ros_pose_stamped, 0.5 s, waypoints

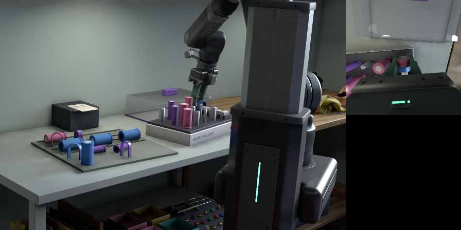R 482 410 90, 5 21 -98, 97 -24 0, 33. Base. Camera -1404 -274 514, 90 37 -23, 39 -92 6
pose: {position: {x: 0.4823, y: 0.4098, z: 0.0900}, orientation: {x: -0.782, y: -0.614, z: -0.086, w: 0.069}}
gripper: {position: 0.0331}
base: {forward: 0.0000, left: 0.0000, turn_left: 0.000}

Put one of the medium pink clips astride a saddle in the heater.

pose: {position: {x: 0.4813, y: 0.4091, z: 0.0711}, orientation: {x: -0.782, y: -0.614, z: -0.082, w: 0.067}}
gripper: {position: 0.0010}
base: {forward: -0.0002, left: -0.0001, turn_left: 0.000}
